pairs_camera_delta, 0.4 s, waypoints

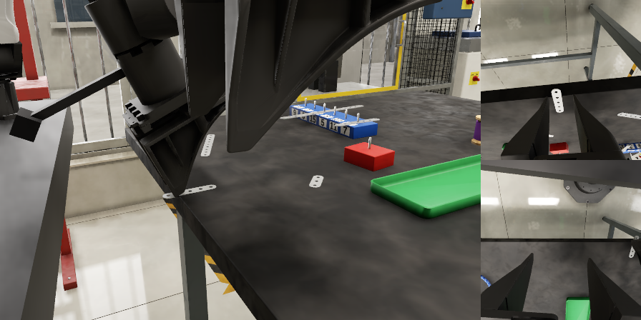R -14 -28 227, 2 94 35, -35 -33 88, 75. L -78 23 446, 39 79 48, -43 -30 85, 34. Camera 186, -2 -94 -34

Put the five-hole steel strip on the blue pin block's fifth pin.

R: position x=+0 y=+0 z=+0 rotation rx=-0.1 ry=-0.1 rz=+0.0 | L: position x=+2 y=+5 z=+0 rotation rx=-0.3 ry=+0.1 rz=-0.4 grip=-1
